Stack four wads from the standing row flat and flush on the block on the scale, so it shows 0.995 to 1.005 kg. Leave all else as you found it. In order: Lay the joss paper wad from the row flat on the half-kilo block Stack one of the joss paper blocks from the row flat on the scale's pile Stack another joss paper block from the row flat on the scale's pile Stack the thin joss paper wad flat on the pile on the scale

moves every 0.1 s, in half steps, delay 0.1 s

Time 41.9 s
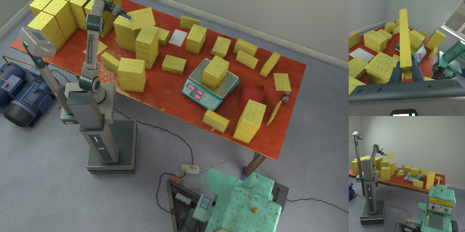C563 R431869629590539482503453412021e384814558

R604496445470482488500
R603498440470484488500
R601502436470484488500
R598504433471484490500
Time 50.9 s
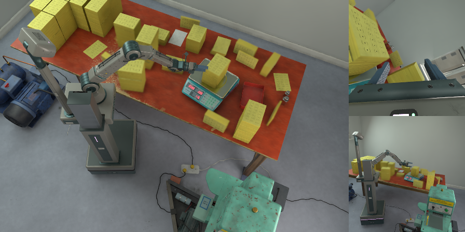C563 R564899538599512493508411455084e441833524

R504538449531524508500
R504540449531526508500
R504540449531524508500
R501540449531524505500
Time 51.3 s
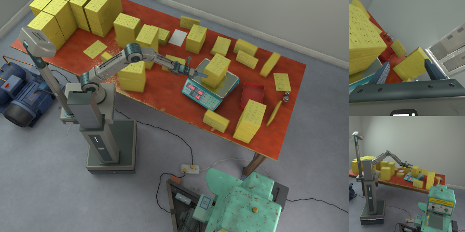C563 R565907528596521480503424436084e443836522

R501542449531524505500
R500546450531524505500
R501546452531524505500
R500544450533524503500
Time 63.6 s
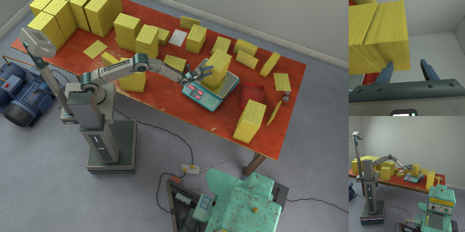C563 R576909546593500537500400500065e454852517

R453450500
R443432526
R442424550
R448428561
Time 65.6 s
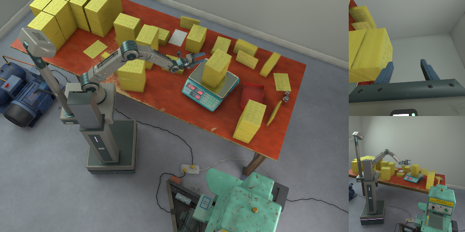C563 R559887558593500537500400500065e439830521

E583545
E606558
E609560
E590549
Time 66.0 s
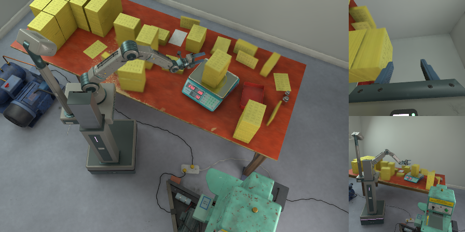C563 R559887558593500537500400500065e439830521

E557531
hold
hold
hold
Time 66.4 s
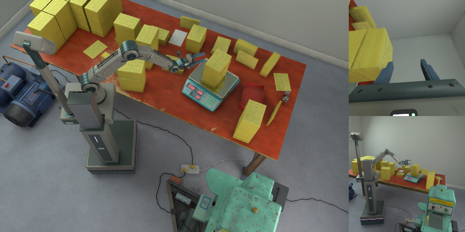C563 R559887558593500537500400500065e439830521

hold
hold
hold
R477498514504502507487
R451496528510502514500
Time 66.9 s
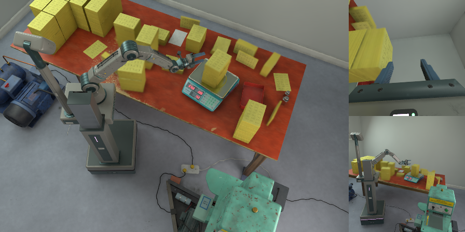C563 R559887558593500537500400500065e439830521

R423490548515502521500
R412490552519504526500
R405490556521504528500
R403490559522504530500
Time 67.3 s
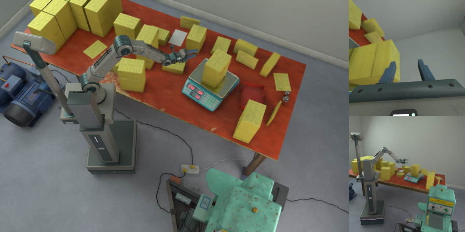C563 R544886567593510536516402488052e430821523

R403490559522504530500
R403490559522504530500
R403492559521504528500
R401490559521504528500
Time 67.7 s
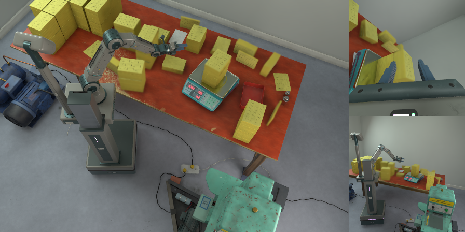C563 R524883579591523535534410473052e416811525

R403490559521504528500
R401488559522504530500
R401488559522504530500
R402488561522504530500
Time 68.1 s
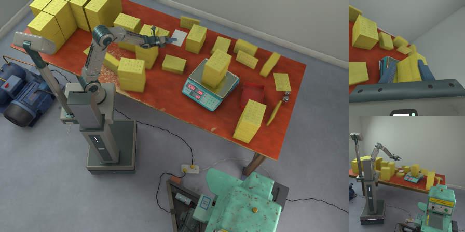C563 R504881591586535537549423459052e403804526

R402490561521504528500
R402490561521504528500
R401490559522504530500
R401488559522504530500
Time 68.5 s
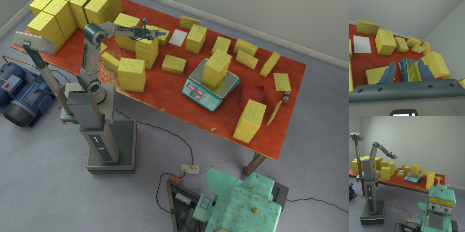C563 R484879603579546541561441447052e391801525

R401488559522504530500
R399488559522504530500
R399488560522502530500
R401488559521504528500
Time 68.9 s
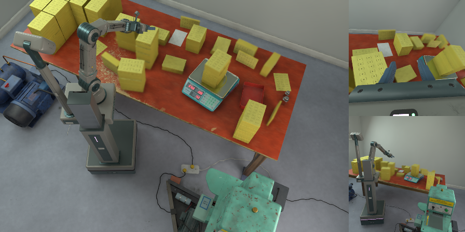C563 R464876615570554546569463438052e384798524

R401488559521504528500
R401488559519504528500
R410488555519502526500
R425490545516502523500
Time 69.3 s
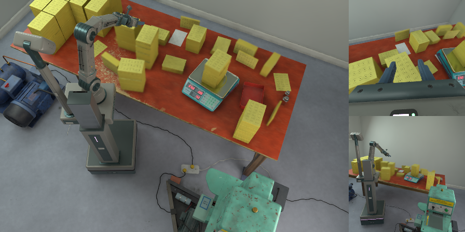C563 R444874627560560552572486432052e379798523

R446492534512502516500
R462494524509502510500
R482498511
R495500503501500504500
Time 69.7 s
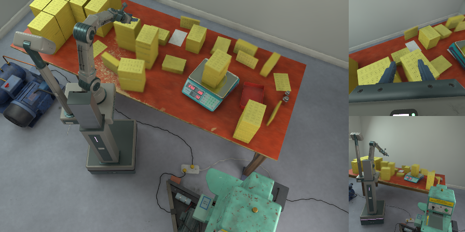C563 R434872633555561556572499431052e378798524

hold
hold
hold
B498500499
B493500497
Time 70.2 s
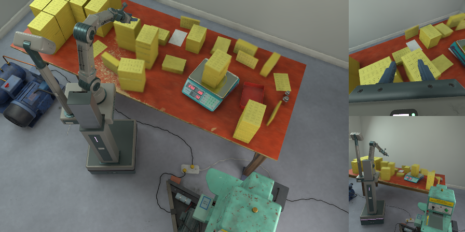C563 R434872634554562556572500431052e378798524

B484500493
B475500489
B466500485
B458501482
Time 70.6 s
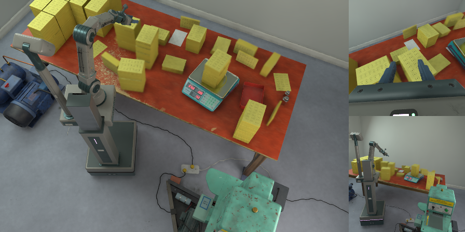C563 R436873627555562555571500430052e379798518

B450501479
B444501477
B438501476
B433502472
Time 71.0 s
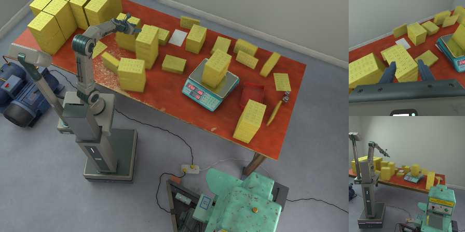C563 R443873604558562552567500426052e380798499

B429502470
R501498497 B426502469
B424502470
B424502468
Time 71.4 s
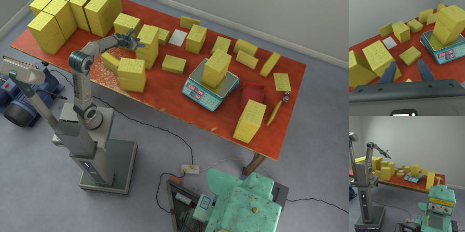C563 R452872570562562548561500421052e381798470

B424503469
B425502469
B427502471
B431502473
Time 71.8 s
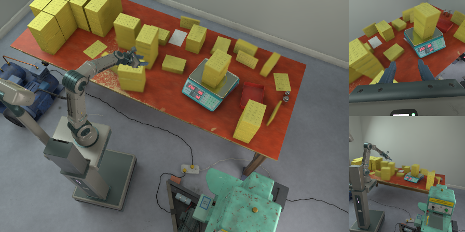C563 R459872531566562542553500415052e378798438

B435502473
B441502476
B447501480
B454501482
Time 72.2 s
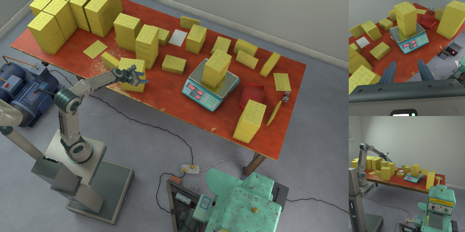C563 R461872497569562537547500412052e374798411

R499502503 B461501486
B469501487
B478501492
B488500496
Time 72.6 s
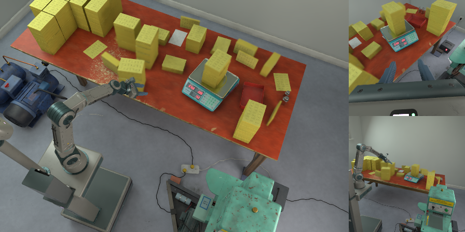C563 R461872476571562533543500410052e370798394

B497500498
B506500495
B515500488
B525500479
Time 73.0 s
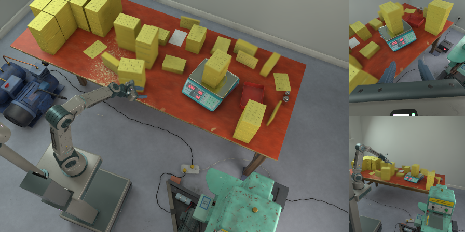C563 R461872473571562533542500409052e370798391

B534499471
B543499464
B551498458
R503500500 B558498455
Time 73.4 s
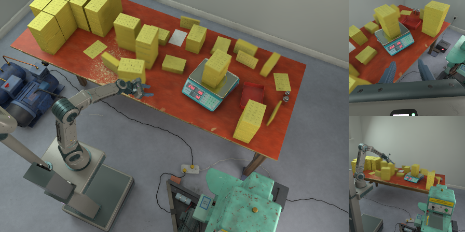C563 R473872477573562528536500407052e376798402

B563497450
B568497447
B571496443
B574496442
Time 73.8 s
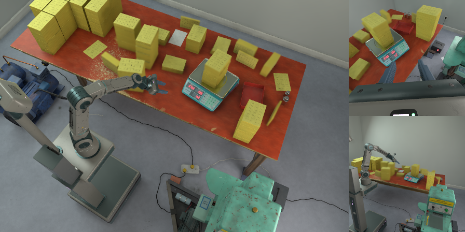C563 R497872482576562518523500403052e391798420

B576495441
B576495442
B575495443
B572496447
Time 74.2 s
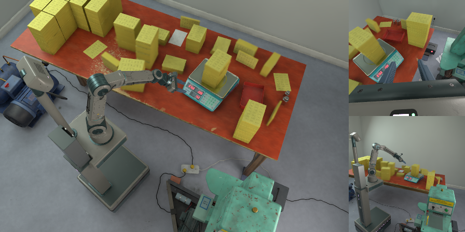C563 R528872483578562505507500400052e413798439

R499500497 B569496450
B564497453
B558497456
B551498462
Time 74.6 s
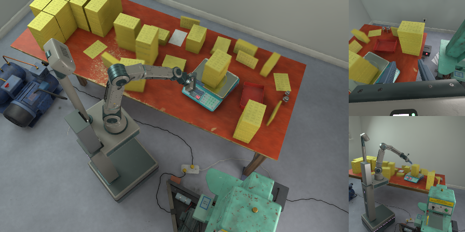C563 R555872480578562494492500400052e435798454

R498498499 B544498467
B536498475
B527499481
B517499489
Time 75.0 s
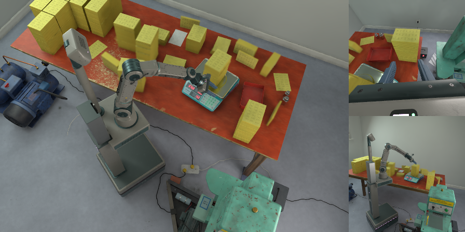C563 R574873476577562486482500402052e451798462

R497498501 B508499496
hold
hold
R498500499
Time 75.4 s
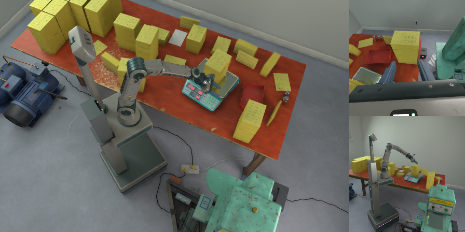C563 R578872476577562484480500402052e455798464

hold
hold
hold
hold
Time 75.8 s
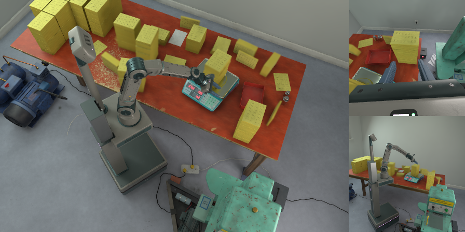C563 R577872476577562484480500402052e455798464

hold
B500500500
B505500501
B514500502
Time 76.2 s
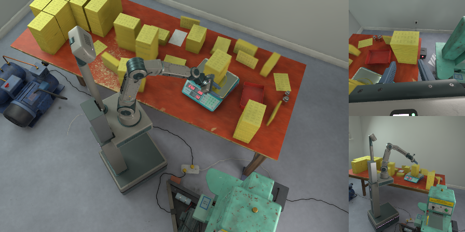C563 R577872476577562484480500402052e455798464

B525500505
B536500510
B546501513
B555501514
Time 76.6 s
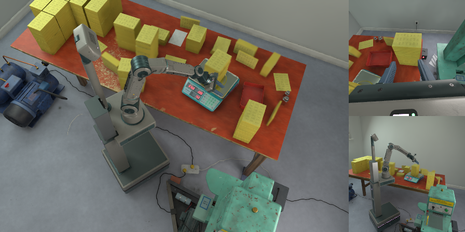C563 R585872480577562484480500402052e462798468

B562502514
B568502513
B571502513
B573502511
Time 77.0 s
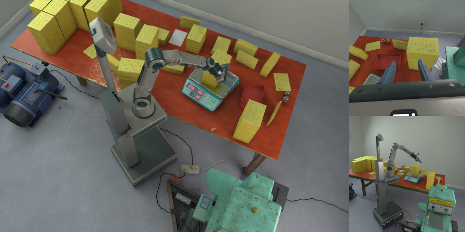C563 R604872499577562487483500401052e482798483

B573502511
B571502510
B566502508
B560501507
